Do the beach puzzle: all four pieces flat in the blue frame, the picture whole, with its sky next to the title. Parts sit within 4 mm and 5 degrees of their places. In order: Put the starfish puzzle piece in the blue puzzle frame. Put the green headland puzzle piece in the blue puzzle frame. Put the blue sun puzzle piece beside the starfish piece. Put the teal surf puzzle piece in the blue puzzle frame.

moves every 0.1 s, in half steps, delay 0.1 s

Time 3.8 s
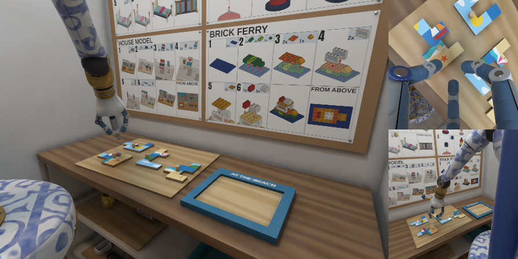C516 R429555435500593538599505489030t500475647i519511647m481511647e429441349

R466550537499484508500t500502500i499499500m501499500
R477534526501490506500t500503499i497498498m503498498
R489516513502494502500t500509498i491495496m509495496
Rt500500501i502501501m498501501
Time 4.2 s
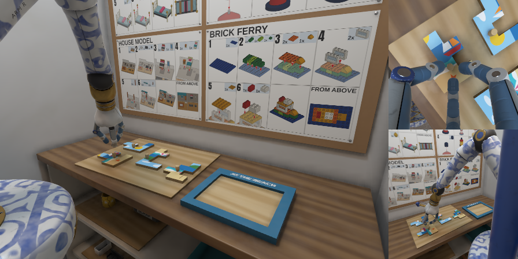C516 R423565441491593536600510499022t500478646i515509645m485509645e435450360

Rt500501500i499500500m501500500
Rt500498502i507504503m493504503
hold
hold
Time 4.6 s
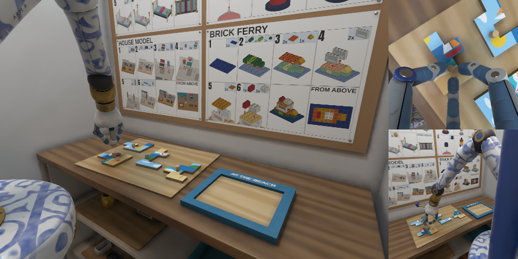C516 R422565442491593536600509499021t500480646i515509646m485509646e435450361

R500512500
R502526498
R502540498
R502546498500502502500t500503500i498499500m502499500
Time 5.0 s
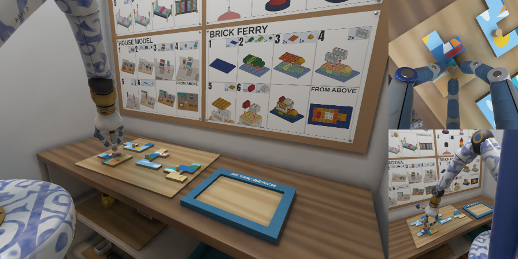C516 R423569442491593536600509499025t500480647i518510647m483510646e435451362

R498540498t500505500i496498500m504498500
R500530498500500500500t500505500
R500516498t500505500i496497500m504498500
R500506500t500505500i496497500m504497500
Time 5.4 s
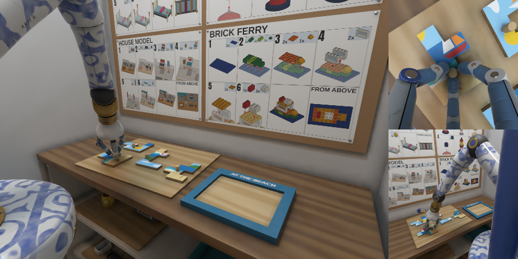C516 R423576441491593536599510499018t500484647i515509647m485509647e435455366

Rt500505500i496497500m504497500
Rt500500499i495498500m501500500
Rt500504497i495498497m505497497
Rt500511494i488493492m513492492
Rt500517491i482490487m519489487
